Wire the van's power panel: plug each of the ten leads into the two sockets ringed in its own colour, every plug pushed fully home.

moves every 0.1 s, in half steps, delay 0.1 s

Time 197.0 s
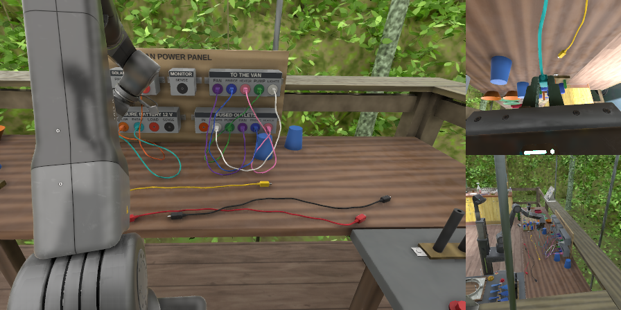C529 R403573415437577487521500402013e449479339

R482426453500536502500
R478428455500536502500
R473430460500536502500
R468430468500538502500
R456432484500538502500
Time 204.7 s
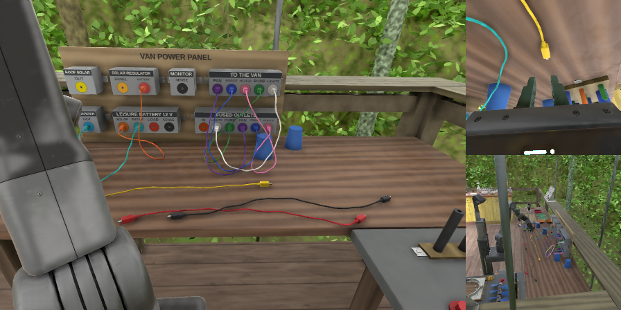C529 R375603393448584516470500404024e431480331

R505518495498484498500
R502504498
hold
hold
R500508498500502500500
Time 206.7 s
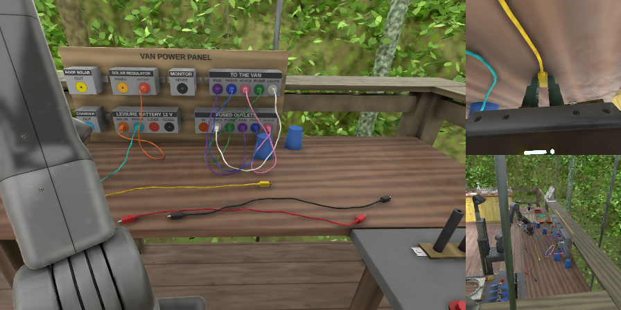C529 R375615392449585514473500404014e426485338

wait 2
R504482503
R507464507500502500500
R512446520500510500500
R516436534500520500500
R522428547500530500500
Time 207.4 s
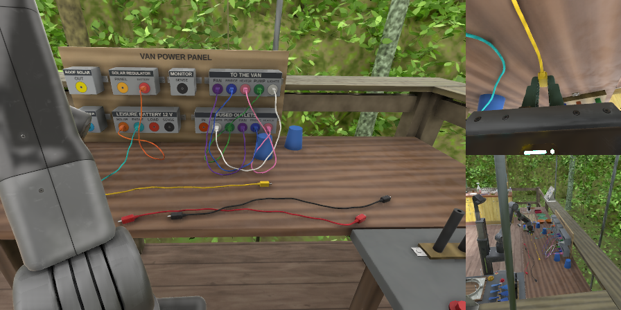C529 R377605396450585518466500406014e430481333

R527428554502534500500
R531430559502536500500
R532432561500536500500
R532434563500536500500
R532436565502538500500
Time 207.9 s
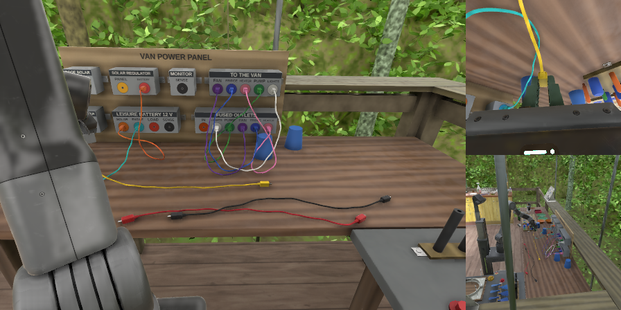C529 R386585414460585534435500424014e437476327

R532436565502538500500
R532436567502536500500
R534438567500536500500
R534442567500536500500
R534442567502536500500
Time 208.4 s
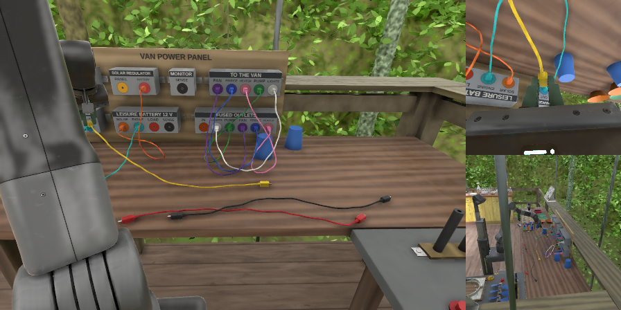C529 R393570430472585545415500447014e439476328

R533442569502536500500
R533444571500538500500
R531450573500538500500
R527458570502536500500
R524468566502534500500
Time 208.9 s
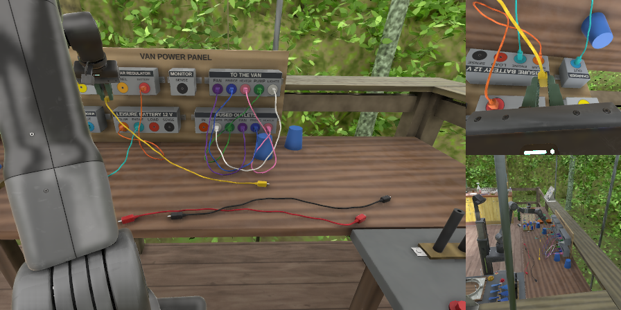C529 R401556450488585552402500478014e437480336

R517482553502532500500
R509494538502526500500
R506498519502514500500
hold
hold
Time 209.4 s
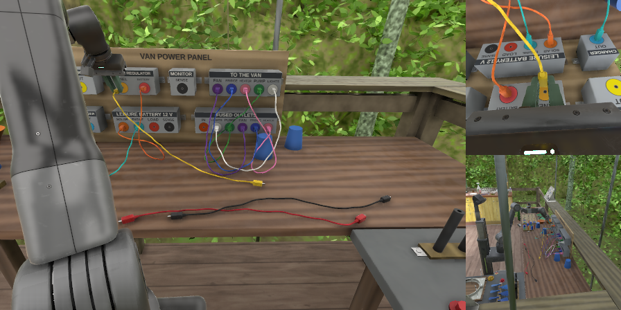C529 R404555459498584554400500496014e434484342

R500498498500500500500
R500498498
hold
R502498498
R501498510
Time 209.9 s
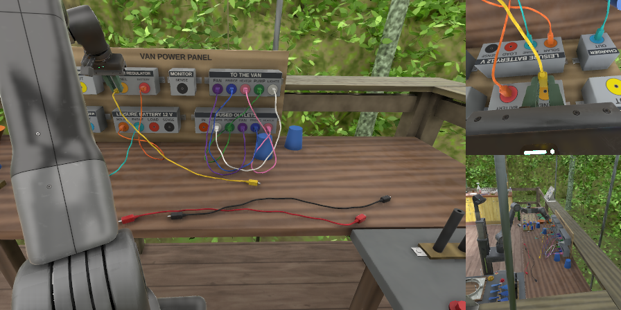C529 R404554459498584554400500496014e434484342

R499500524
R500500530
R501500524
R502496518
R502498514
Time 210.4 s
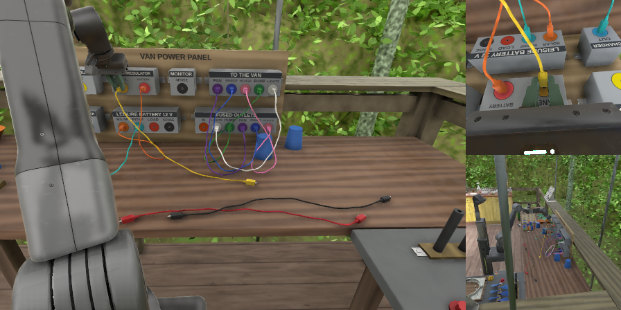C529 R403555465498584554400500496014e432487347

R502498514502500500500
R502500518
R501502522504500501500
R501504524506500501500
R499504520
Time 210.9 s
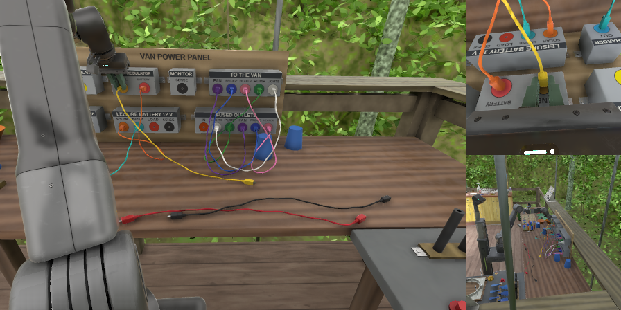C529 R403555467498584554400500496014e432489350

R500504518506500501500
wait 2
R501500510504500501500
R502500502502500500511
R502498500
hold
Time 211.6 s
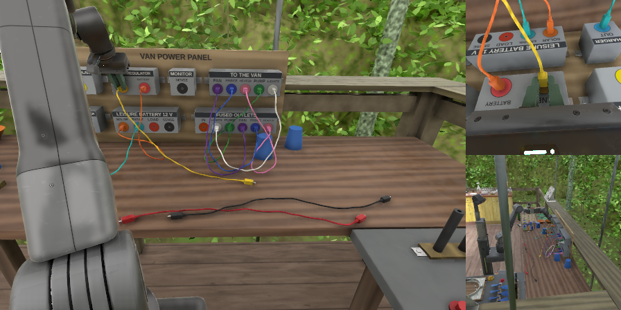C529 R403555467498585553400500497014e432489349

hold
R501498496
R500482486
R505468474500502500500
R521466460500510500500
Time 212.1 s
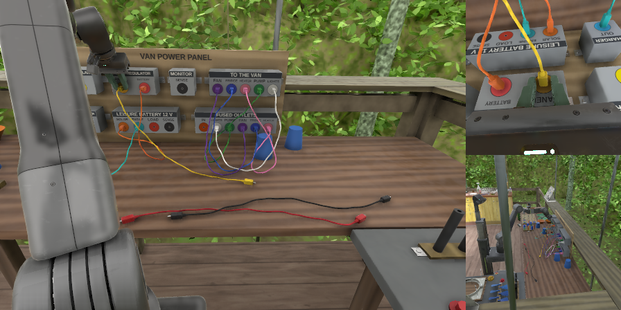C529 R403553466498584554400500497025e432487347

R541474451500520500500
R566494446500530500500
R584514447500536500500
R589528449500538500500
R589532451500538500500
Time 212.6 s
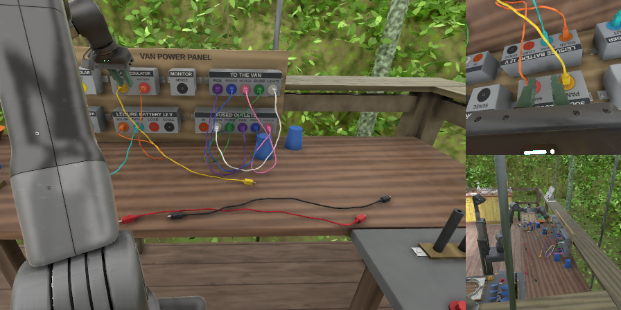C529 R418551453511584553402500520025e439480336

R589532451498538500500
R589532451498538500500
R587534451500538500500
R587536453500538500500
R587538453500538500500
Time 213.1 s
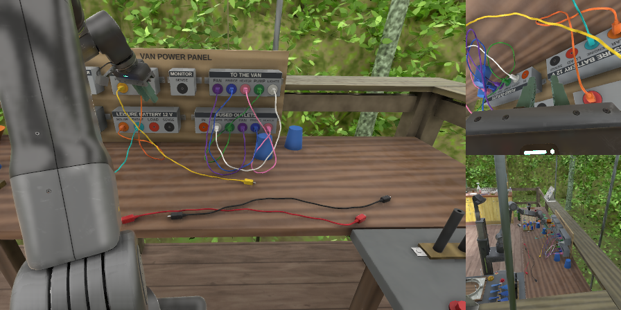C529 R444561440530584545417500556025e445476331

R589538453500538500500
R587538455500538500500
R587538455498536500500
R586540457498536500500
R586540457500538498500
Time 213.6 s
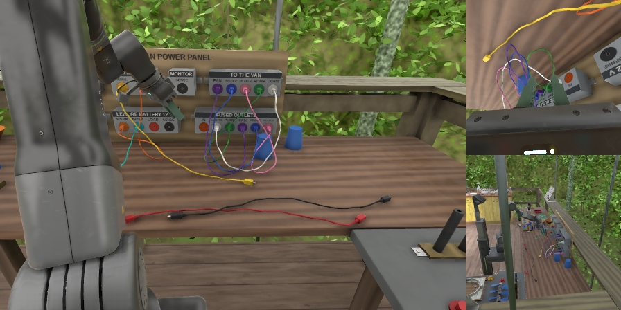C529 R465571429542585533438500578025e450476331

R586542459500538498500
R586542461500538500500
R586542463500538500500
R585544465500538500500
R585546467500538500500
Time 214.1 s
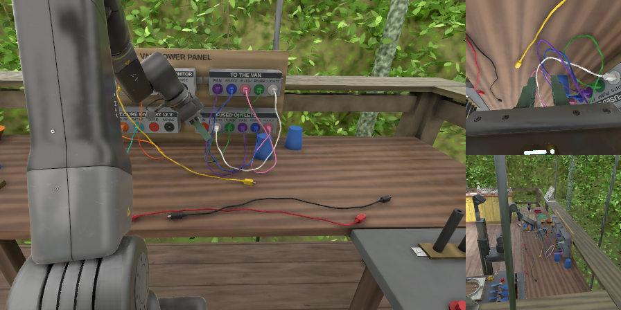C529 R488583419551585517469500595025e456478338

R585548469500536500500
R584550475500536500500
R582552478500538500500
R571552483500538500500
R558552486500536500500
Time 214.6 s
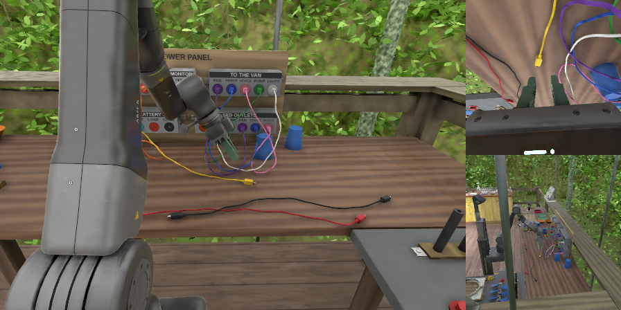C529 R510597413553585498503500600025e464485350

R540544491500532500500
R521534493500526498500
R506518497500516498500
hold
hold
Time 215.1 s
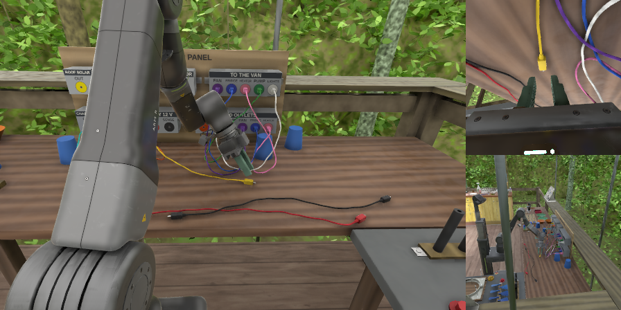C529 R518606411551585486526500597025e468490358

hold
hold
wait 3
R498508498
R498518498
R498530498
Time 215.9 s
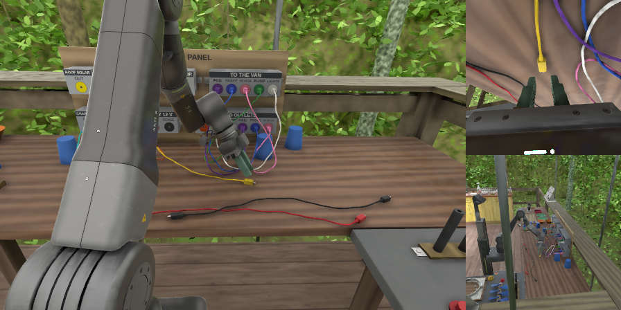C529 R517608411551585486526500597025e468491360

R498534498
R500526498
R500514498
R500508498
R498508498
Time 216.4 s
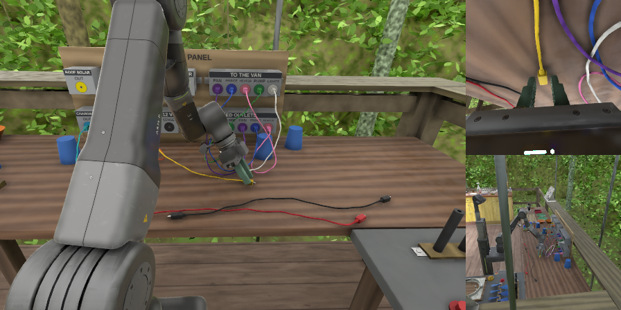C529 R517614411551585486526500597025e469494363

hold
hold
R500498498500500500476
hold
hold
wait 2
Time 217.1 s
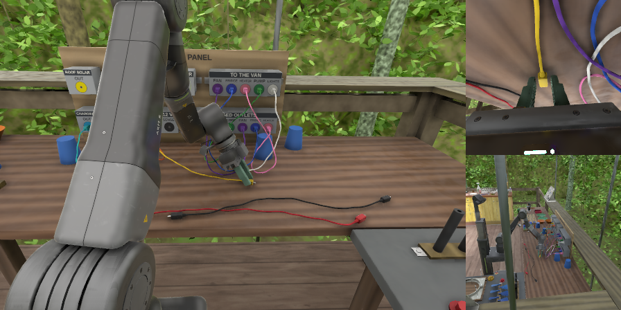C529 R517615411551585486526500597014e469495364

hold
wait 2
R489482494
R477464489500498500500
R456450482500490500500
R436446481500480500500
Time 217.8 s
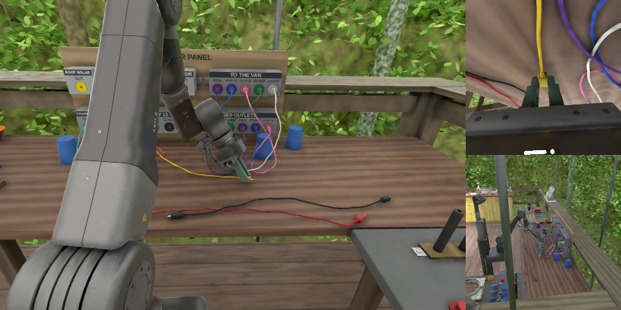C529 R511607409552585489521500598014e465490358

R418446483500472500500
R407448488500468500500
R402450493500466500500
R401452499500466500500
R400456507500466500500
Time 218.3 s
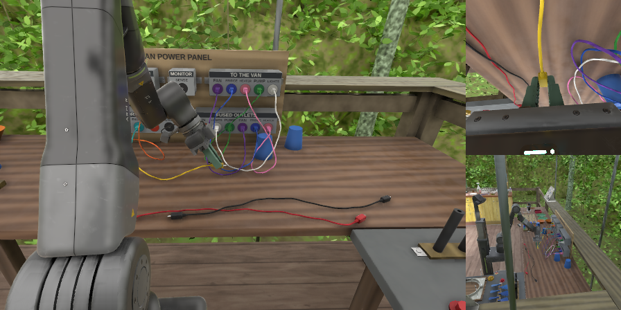C529 R488595407554584504494500600014e454480341

R397458513500466500500
R397458517500464502500
R398458521500464502500
R400460525500466500500
R399462529500466500500
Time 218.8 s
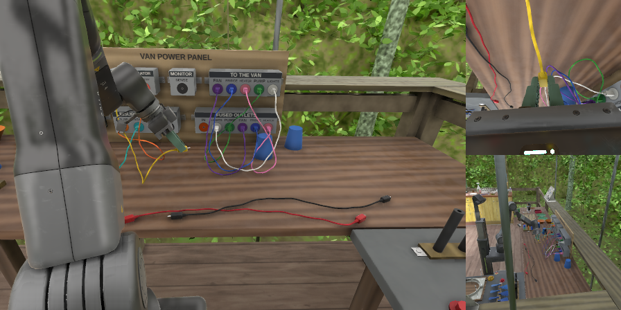C529 R461584412550584520462500593014e446476331

R399462533500466502500
R401462535500466502500
R400464537500464500500
R400464539500464500500
R400464541500466500500
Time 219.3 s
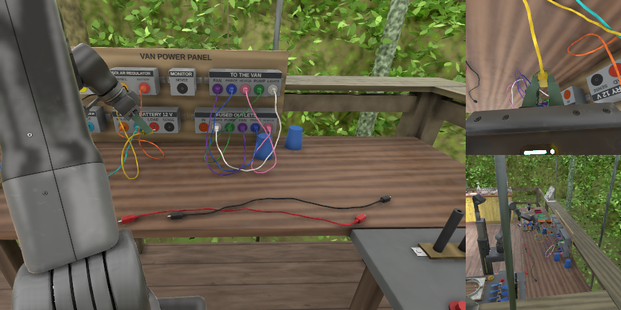C529 R434574422541584535435501576014e439477329

R402466541502466500500
R401466543502464502500
R401466543500464502500
R403466546500466500500
R401466545502466500500
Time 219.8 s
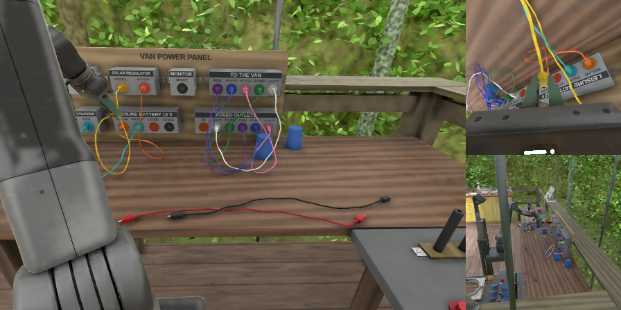C529 R404564435527584547413501549014e431480333

R403466548502464500500
R403468548500464502500
R403468548500464502500
R405470548502464500500
R413474547502466500500
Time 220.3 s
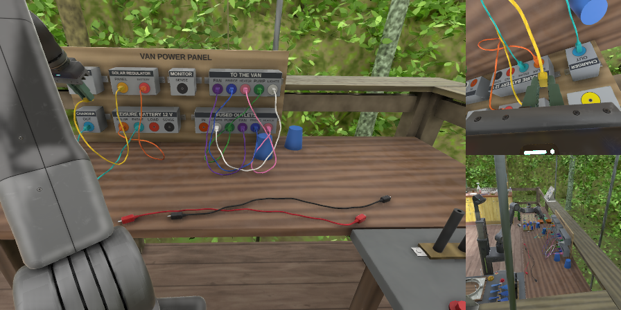C529 R378557449510584553402501518014e420488340

R426478545500466502500
R446486541500470502500
R467492534502474500500
R485498518502484500500
R497496504
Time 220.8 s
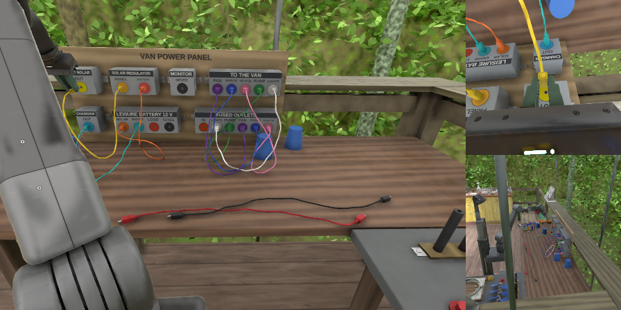C529 R367555457498584554400501496014e415495347

hold
hold
hold
hold
R504498499
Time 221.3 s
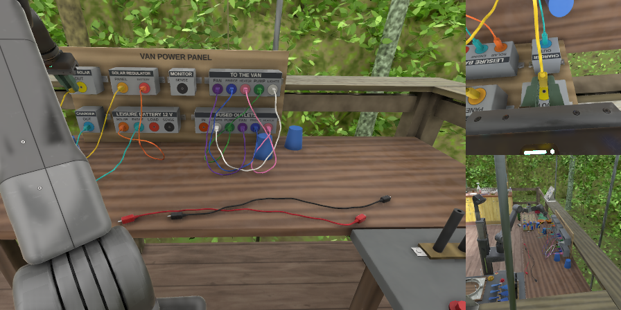C529 R367554457498584554400500496014e415495347

R506498499
hold
R503498496
hold
hold
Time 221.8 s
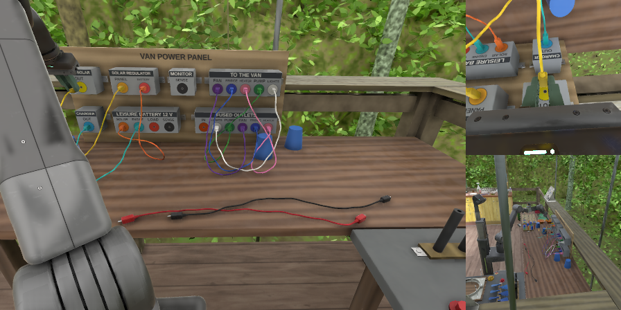C529 R367555457498584554400500496014e415494347

hold
R502498512498500500500
R503498527
R502500531498500502500
R501498522
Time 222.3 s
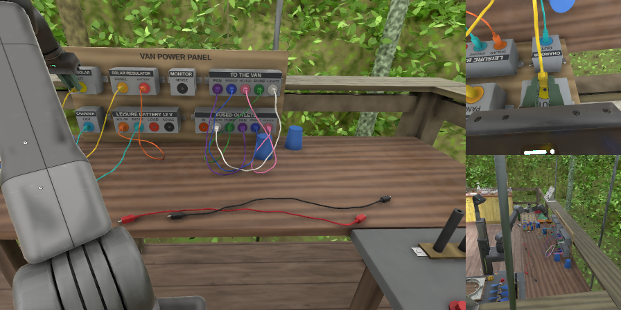C529 R367555462498585553400500496014e414498351

R502496518
R502496516
R502498514502500500500
R502500518
R501502522504500501500
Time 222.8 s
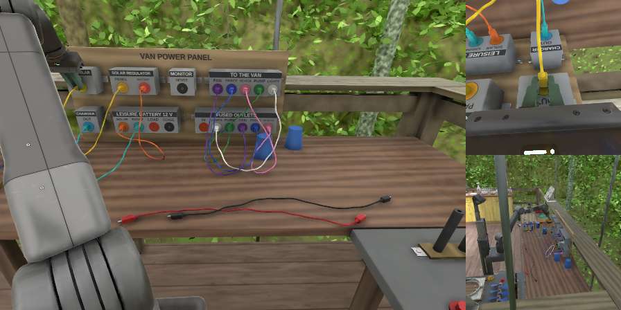C529 R367554465498585552400500496014e412501354

R503504525506500501500
hold
hold
R502504516
hold
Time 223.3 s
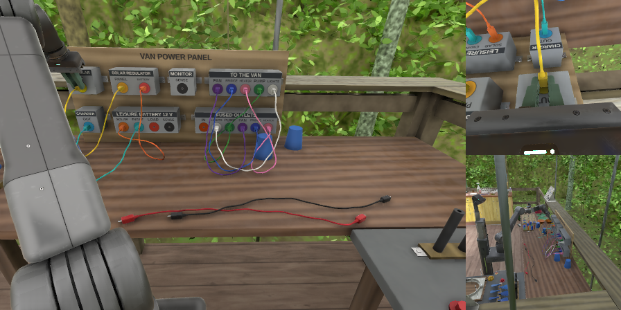C529 R367555466498585553400500496014e412502355

hold
hold
hold
hold
hold
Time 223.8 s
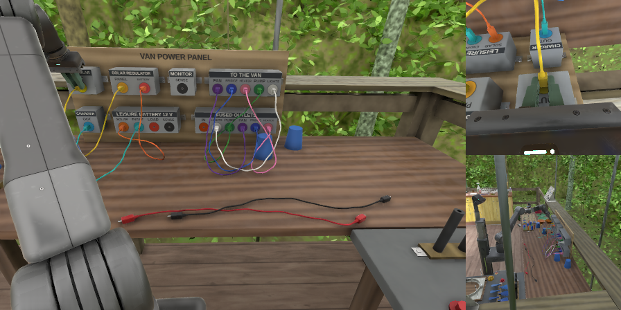C529 R367555466498585553400500496014e412502355

R503502508
R502500502502500500511
R502498500500500500500
hold
hold
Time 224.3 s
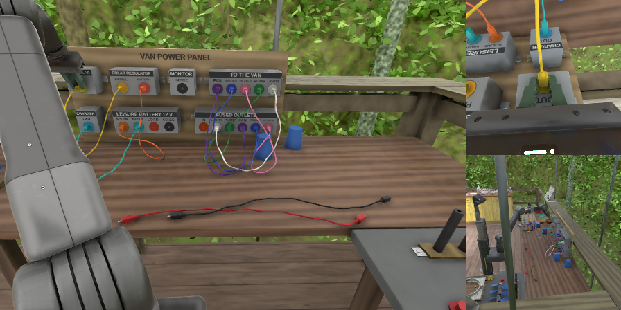C529 R367555466498585553400500496025e412502355

R503496494
R502480484
R506466471
R520464452500490500500
R539474437500480500500
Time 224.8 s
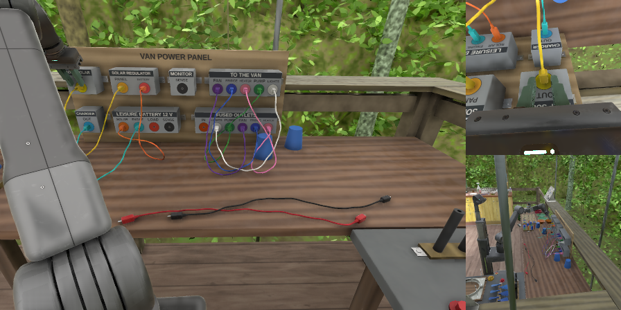C529 R368550461497585553400500493025e415496349

R558492429500472500500
R570510427500468500500
R578520426500466500500
R578524426500466500500
R578526428498466500500
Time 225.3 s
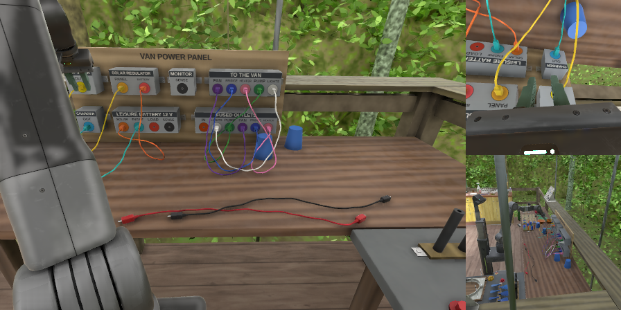C529 R386552442482584550406500465025e434479331

R580528430498466500500
R580530428500466500500
R580530428500466500500
R578530430498464500500
R578532430498464500500
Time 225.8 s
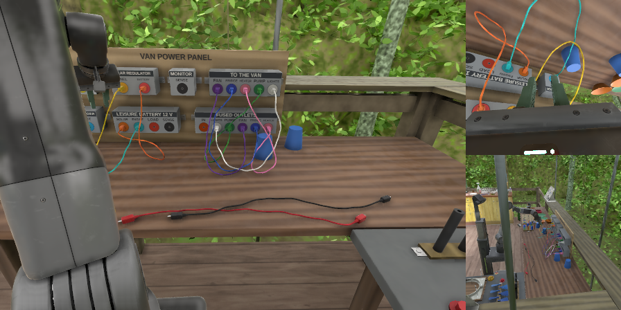C529 R407561423466584542422500438025e449472317

R578534430500464498500
R578536430500466498500
R578538432498466498500
R578540432498464500500
R578542432500464500500
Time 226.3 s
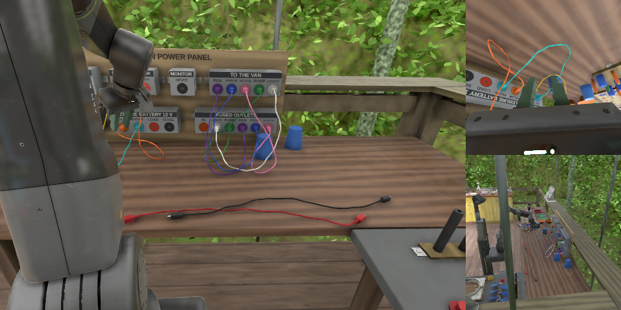C529 R428571405455585529445500416025e457470309

R577544434500464498500
R575546433500464498500
R575550433498464498500
R575554435498466500500
R573556437500466500500
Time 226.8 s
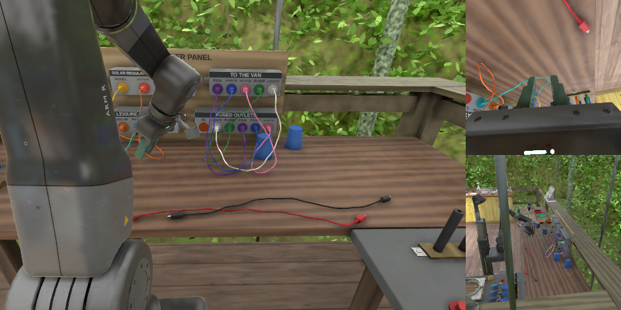C529 R448584387448584513475500403025e462470312

R571560439500464498500
R568564440500464498500
R562566446498464498500
R550562454498466498500
R534554468500470498500
